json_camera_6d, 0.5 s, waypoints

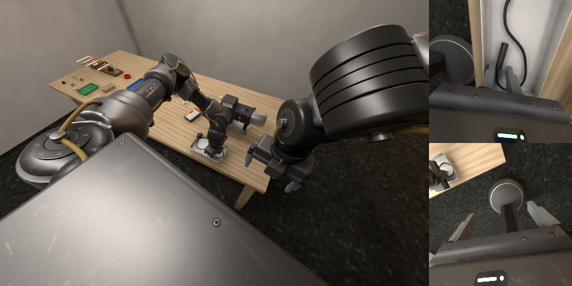R 145 86 389, 0 57 82, 80 49 -34, 110. L -7 65 804, -9 51 86, 61 -65 45, 23. Camera 714, 0 -57 -82
{"right": {"position": [0.145, 0.086, 0.389], "rotation": [0.598, -0.657, 0.459, 0.801, 0.490, -0.342], "gripper": 0.110}, "left": {"position": [-0.007, 0.065, 0.804], "rotation": [-0.788, -0.560, 0.255, 0.610, -0.653, 0.450], "gripper": 0.023}}

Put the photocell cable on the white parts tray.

{"right": {"position": [0.145, 0.086, 0.389], "rotation": [0.598, -0.657, 0.458, 0.801, 0.491, -0.342], "gripper": 0.110}, "left": {"position": [-0.007, 0.052, 0.784], "rotation": [-0.788, -0.559, 0.256, 0.609, -0.653, 0.450], "gripper": 0.024}}
